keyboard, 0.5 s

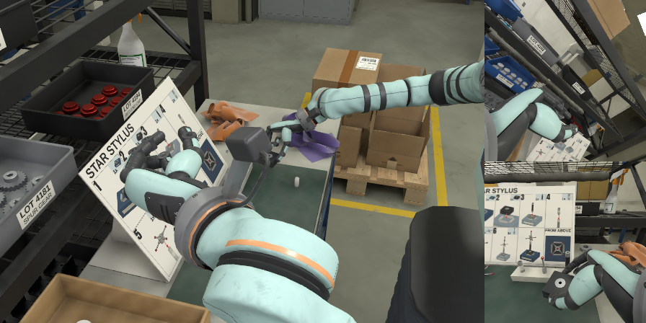R 59 702 986, -38 71 -59, -84 0 54, 25, tips 13 13 104, 13 64 105, 5 38 52. L -74 248 379, 5 -2 100, 98 -20 -5, 6, tips 13 -26 104, 13 -52 105, 5 -37 63. Base. Camera 1649, -1 59 81, 100 2 0

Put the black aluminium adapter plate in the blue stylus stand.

R> a15 r3 s117 q6 x15
